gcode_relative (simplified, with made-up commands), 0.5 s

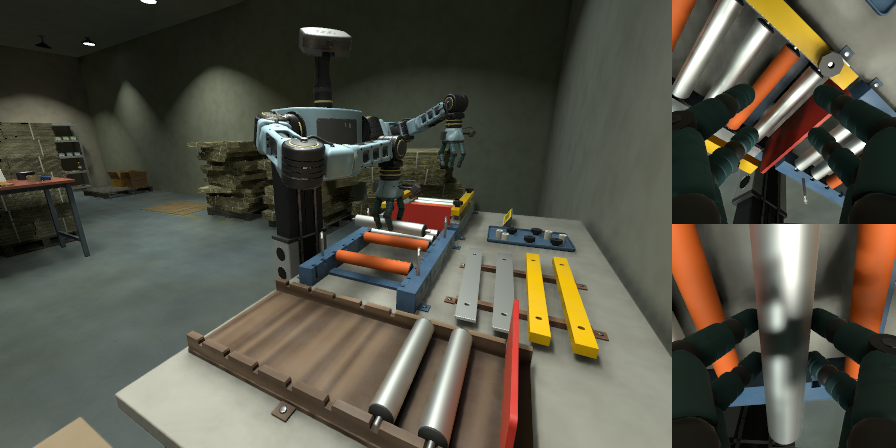R 344 -35 121, 0 0 -100, 11 -99 0, 29, tips 19 -22 130, 19 23 130, -19 23 130, -19 -22 130. L 333 421 260, 0 0 -100, 78 -62 0, 40, tips 19 28 131, 19 -28 131, -19 -28 131, -19 27 131. Base. Camera 814 -773 379, -65 70 -28, 74 67 -3

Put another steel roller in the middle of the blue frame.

T1 G91 G1 X-7.8 Y13.6 Z-40.8 A-0.1 B-0.1 C2.7 S13.9
T2 G91 G1 X0.0 Y-0.1 Z0.0
